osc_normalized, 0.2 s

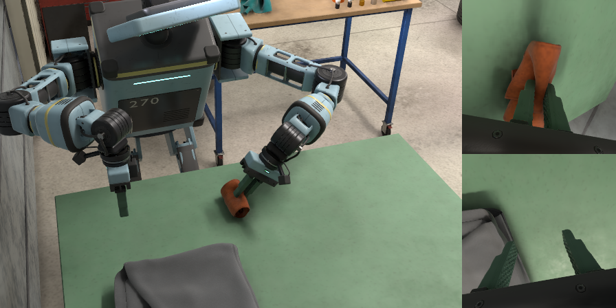R 598 -194 164, 9 -1 -100, -99 6 -9, 61. L 522 133 50, -4 -61 -79, -6 -79 61, 13. Base. Camera 1702 -267 1091, -77 24 -59, 30 95 0

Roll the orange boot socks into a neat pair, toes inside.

[0.000, 0.000, 0.000, 0.000, 0.000, 0.000, -0.11, -0.001, 0.017, -0.008, -0.070, 0.007, 0.001, 0.84, 0.000, 0.000, 0.000]
